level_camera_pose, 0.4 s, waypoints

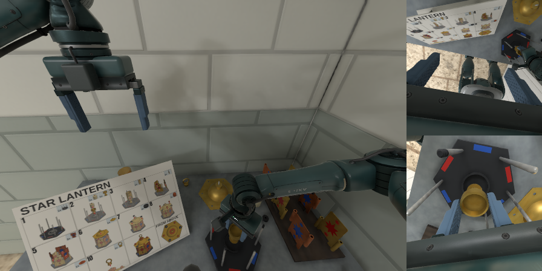R 106 509 227, 0 100 -1, -73 1 68, 44. L -180 132 256, 0 100 0, 100 0 7, 110. Base. Camera 618, 0 53 85, 100 0 0
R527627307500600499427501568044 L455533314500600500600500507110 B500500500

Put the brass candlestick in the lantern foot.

R527628307500600499427500568036
